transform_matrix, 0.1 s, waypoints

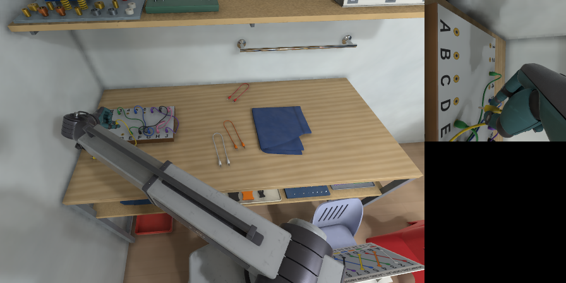R 655 544 938, 34 -56 -76, 84 55 -4, 0, tips 16 39 122, 16 62 122, 7 34 76, -8 29 68, -17 30 61. Base. Head -5 53. Camera 27 167 1606, 60 -5 -80, -8 -100 0
matrix: -0.433 0.836 0.336 0.655 0.619 0.547 -0.563 0.544 -0.655 -0.036 -0.755 0.938; gripper: 0.000; thumb: 0.016 0.039 0.122; index: 0.016 0.062 0.122; middle: 0.007 0.034 0.076; ring: -0.008 0.029 0.068; little: -0.017 0.030 0.061
base: 0.000 0.000 0.000
head: -0.081 0.929

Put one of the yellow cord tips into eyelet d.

matrix: -0.435 0.832 0.344 0.653 0.610 0.553 -0.567 0.546 -0.663 -0.037 -0.748 0.910; thumb: 0.017 0.046 0.120; index: 0.017 0.057 0.121; ring: -0.008 0.030 0.066; little: -0.016 0.031 0.062
head: -0.091 0.930
